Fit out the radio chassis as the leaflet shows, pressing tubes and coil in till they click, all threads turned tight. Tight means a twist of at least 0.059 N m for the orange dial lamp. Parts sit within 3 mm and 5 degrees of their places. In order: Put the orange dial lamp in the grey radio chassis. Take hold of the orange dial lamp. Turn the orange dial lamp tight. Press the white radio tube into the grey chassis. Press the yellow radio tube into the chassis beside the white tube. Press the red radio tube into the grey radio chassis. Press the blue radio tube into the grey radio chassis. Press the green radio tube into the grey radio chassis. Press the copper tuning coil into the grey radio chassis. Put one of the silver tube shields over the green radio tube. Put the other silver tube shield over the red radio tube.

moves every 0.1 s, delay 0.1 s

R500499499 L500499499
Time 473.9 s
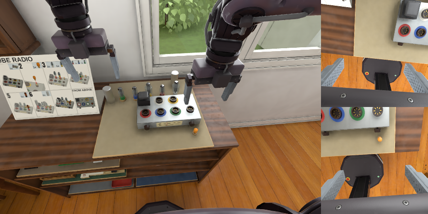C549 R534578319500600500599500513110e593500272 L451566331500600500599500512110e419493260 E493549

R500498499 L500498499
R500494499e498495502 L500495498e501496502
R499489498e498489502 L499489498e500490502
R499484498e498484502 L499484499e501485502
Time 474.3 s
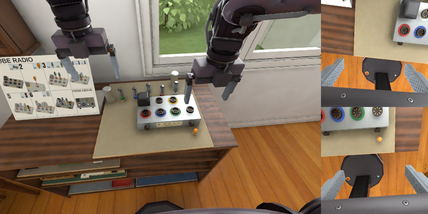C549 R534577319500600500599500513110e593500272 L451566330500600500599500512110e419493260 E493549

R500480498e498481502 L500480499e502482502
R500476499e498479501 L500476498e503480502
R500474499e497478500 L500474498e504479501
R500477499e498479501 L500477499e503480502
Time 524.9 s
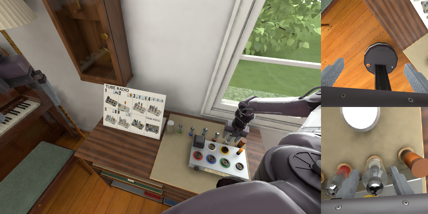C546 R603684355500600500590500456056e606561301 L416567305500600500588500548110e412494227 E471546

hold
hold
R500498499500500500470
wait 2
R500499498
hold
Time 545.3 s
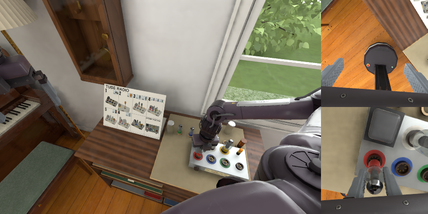C546 R551671329500600500600500507030e606560301 L416568305500600500588500548110e412494227 E471546

R500501500
R501503500
R500505499
R499507499
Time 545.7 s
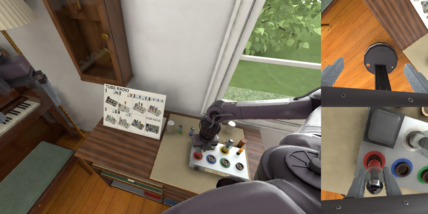C546 R551673330500600499600500507030e606560302 L416568305500600500588500548110e412494227 E471546

R500509499
R500510498
R499509499
R500507499
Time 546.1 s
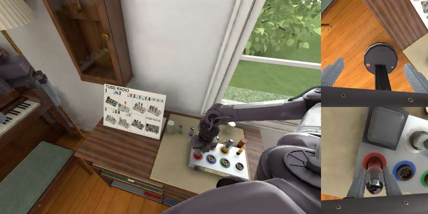C546 R551676330500600500600500507030e604562304 L416568305500600500588500548110e412494227 E471546

R500508499
R500509499
hold
hold
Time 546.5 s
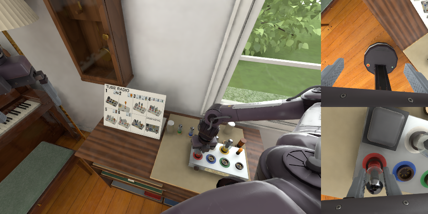C545 R552677331500600500600500507030e604562305 L416568305500600500588500548110e412495229 E471546

R500505499
R500501499
R500498499
R500496499
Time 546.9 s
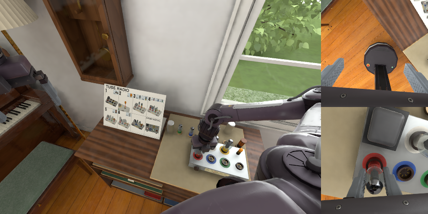C546 R551676329500600499600500507030e604562303 L416568305500600500588500548110e412494228 E471546

R500495499
hold
hold
hold
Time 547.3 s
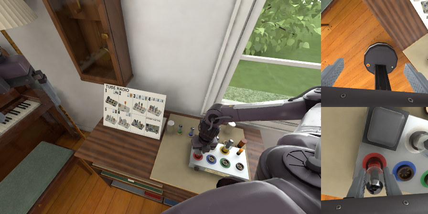C546 R552676329500600499600500507030e605561303 L416567305500600500588500548110e412494227 E471546

R499495499501500500516
hold
hold
hold
hold
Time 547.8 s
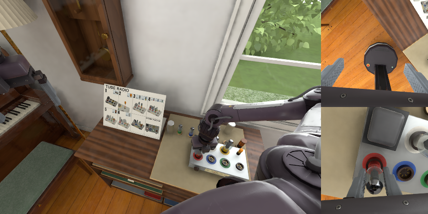C546 R551676330500600500600500507041e605561303 L416567305500600500588500548110e412494227 E471546

hold
R500499498
R501495499
R500488499
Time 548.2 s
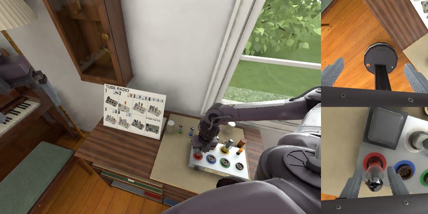C546 R551675330500600500600500507046e605561302 L416568305500600500588500548110e412494227 E471546

R499481502
R499477507500499500500
R498485518500497500500
R498497531500496500500
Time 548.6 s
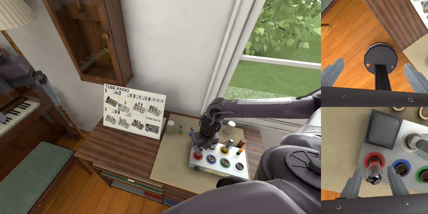C546 R551667335500600501600500509046e606560302 L416568305500600500588500548110e412494228 E471546

R498504540499495500500
R497505545500494500500e478502525
R496505547500494500500e474501526
R497503546501495500500e473505524
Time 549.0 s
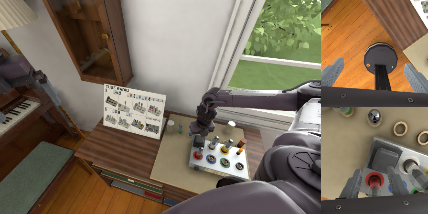C546 R550668351500600500599500516046e597560311 L416567305500600500588500548110e412494227 E471546

R498504539501495499500
R498504533501495499500
R498506522500497500500
R499507510
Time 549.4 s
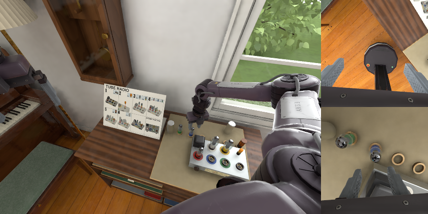C546 R549671369500600499597500524046e588563318 L416567305500600500588500548110e412494227 E471546

R500505502
R500500499501500500500
hold
hold
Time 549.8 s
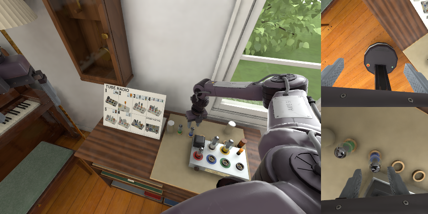C546 R549673370500600500597500524046e587564319 L417567305500600500588500548110e412494227 E471546

R500503499
R500509499
R500517499
R500523499
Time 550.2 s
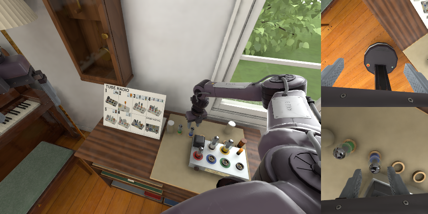C546 R549676370500600500597500524046e585566319 L416567305500600500588500548110e412494227 E471546

R500524498
R500522498
R500516498
R500510498
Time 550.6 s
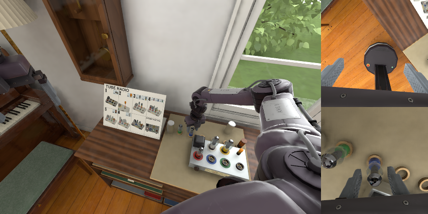C546 R549687370500600499597500524046e581571320 L416567305500600500588500548110e412494227 E471546

R500504499
hold
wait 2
R499499499500500500470
hold
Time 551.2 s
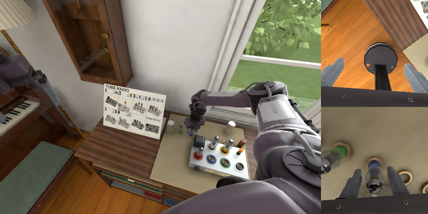C546 R549689370500600500597500524046e580572321 L417567305500600500588500548110e412494227 E471546

hold
hold
hold
R500498498
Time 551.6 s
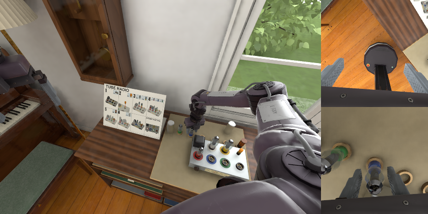C546 R549689370500600500597500524033e580572321 L417567305500600500588500548110e412494227 E471546

hold
hold
R500495499
R500489499
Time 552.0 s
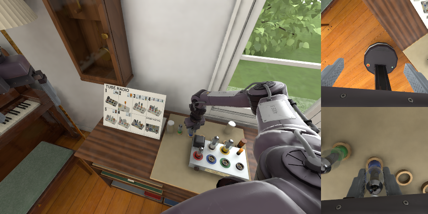C546 R549688370500600500597500524030e581571321 L417567305500600500588500548110e412494227 E471546

R500477498e506487499
R500463498e511480497
R501454495
R504451489
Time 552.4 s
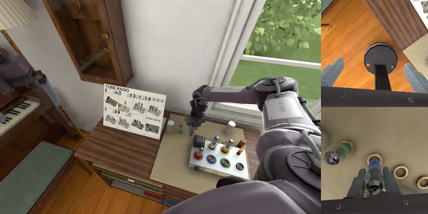C546 R549676370500600500597500524030e587564318 L417567305500600500588500548110e412494227 E471546

R508454480
R513462469
R516473460
R518484454
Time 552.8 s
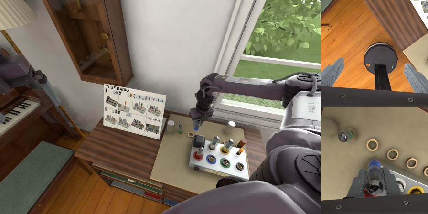C546 R554658360500600500597500524030e601558307 L417567305500600500588500548110e412494227 E471546

R520493451
R520498450
R519503452
R518509455e516497467
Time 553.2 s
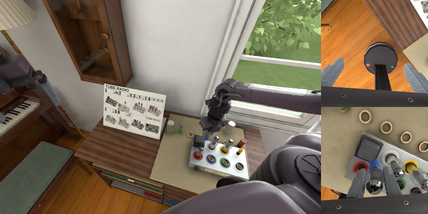C546 R562656339500600500597500524030e613556291 L416567305500600500588500548110e412494227 E471546

R514519463e511499475
R510528474
R505529485
R502523493
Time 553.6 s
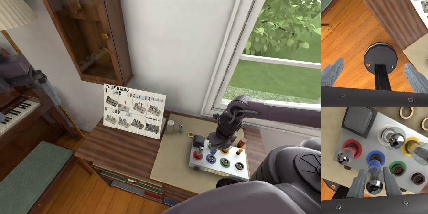C546 R568666326500600499597500524030e615556286 L416567305500600500588500548110e412494228 E471546

R500512498
R501504498
hold
hold
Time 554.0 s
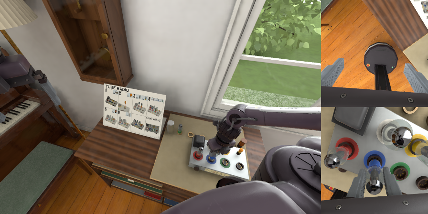C546 R569671324500600500597500524030e615556287 L416567305500600500588500548110e412494227 E471546

hold
R499501500
R499503500
R499505499
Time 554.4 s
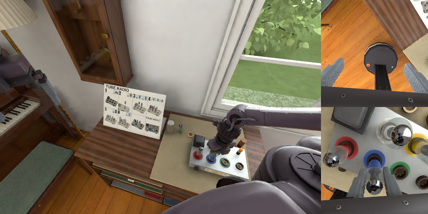C546 R569672325500600499597500524030e614556288 L416567305500600500588500548110e412494228 E471546

R499507498
R500509498
R500509499
R500508498
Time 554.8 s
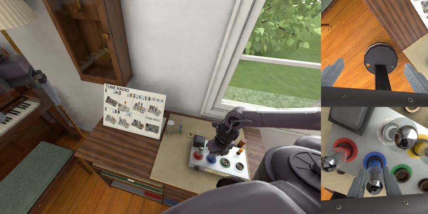C546 R569675325500600500597500524030e613557290 L416567305500600500588500548110e412494227 E471546

R500507498
R500508498
R500509498
R500509498500500500500
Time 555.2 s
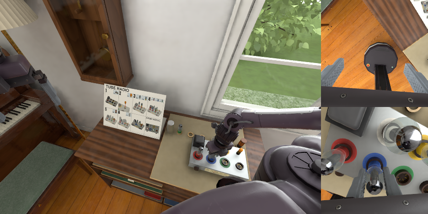C545 R569676326500600500597500524030e613557292 L416567305500600500588500548110e412495229 E471546

hold
R500505498
R500501497
R500498497
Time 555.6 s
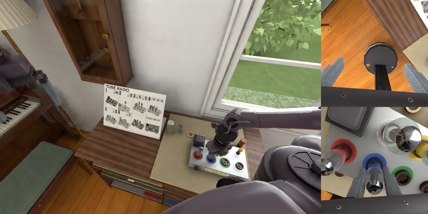C546 R569676325500600500597500524030e613557291 L416568305500600500588500548110e412495228 E471546

R500495497
hold
hold
hold
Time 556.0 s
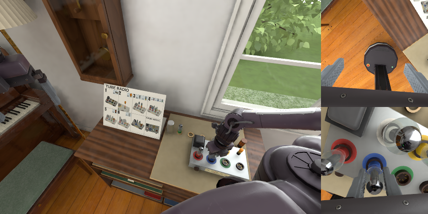C546 R569676324500600500597500524030e613557289 L416567305500600500588500548110e412494227 E471546

hold
R499495497500500500516
hold
hold
hold
